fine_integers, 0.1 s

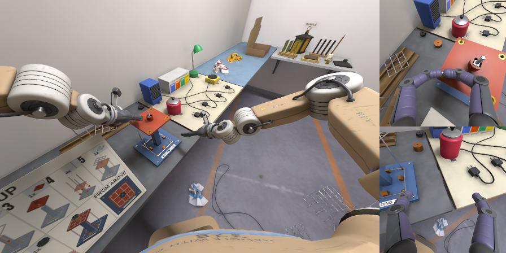R 529 -146 81, 73 29 -61, 37 -93 0, 126, tips 0 -72 146, 0 71 147. L 538 123 205, 68 -20 -71, -33 -94 -5, 0, tips 0 9 130, 0 -8 131. Base. Camera 102 -19 558, 68 -16 -72, -23 -97 0
52926,-14602,8064,-26314,-5034,-12877,12593,0,-7160,14631,0,7094,14704,53846,12321,20451,27800,-5006,11661,0,0,874,12961,0,-751,13068,0,0,0

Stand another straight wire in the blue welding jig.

52938,-14589,8064,-26320,-5040,-12878,12610,0,-7247,14634,0,7058,14707,53841,12326,19893,27797,-5000,11664,47,0,622,12841,0,-367,12868,4,-4,-1
